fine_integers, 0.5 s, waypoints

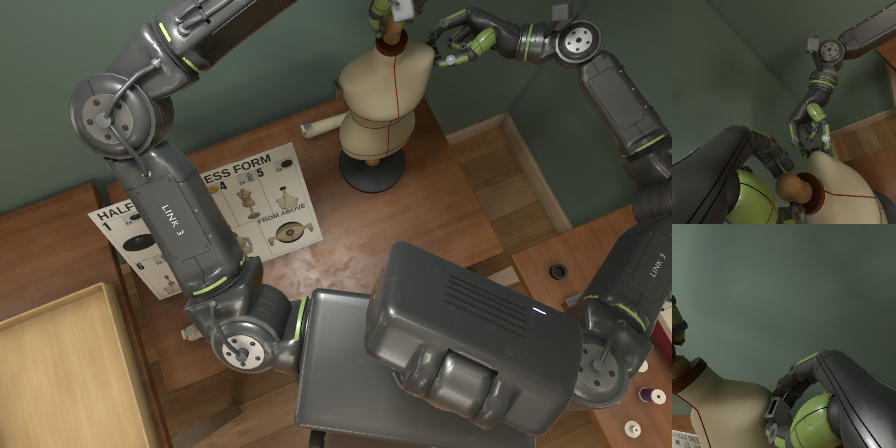R 547 -5 411, -46 81 -35, 87 50 1, 19, tips 16 28 124, 24 63 125, 6 62 125, -10 43 56, -22 42 51. L 499 79 542, 0 1 -100, -72 70 1, 34, tips 15 -22 124, 24 -71 125, 6 -71 125, -9 -39 64, -22 -39 59. Base. Camera 36 95 1109, 25 5 -97, 13 -99 -1
54683,-537,41104,-9969,-17260,-7001,1933,1555,2817,12427,2383,6272,12463,630,6227,12511,-971,4301,5586,-2195,4179,5119,49867,7863,54179,-12168,28880,164,3390,1509,-2223,12437,2395,-7116,12504,603,-7111,12533,-936,-3950,6420,-2161,-3910,5902,0,0,0

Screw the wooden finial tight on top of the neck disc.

54750,-630,41091,-9962,-17245,-7003,465,1704,4184,12044,2260,5805,12356,588,5506,12210,-980,4324,5569,-2131,4093,5195,50000,7703,54158,-25719,17984,40,2685,1509,-2673,12437,2395,-6816,12504,603,-6661,12533,-982,-4051,6572,-2146,-3914,5907,1,0,1
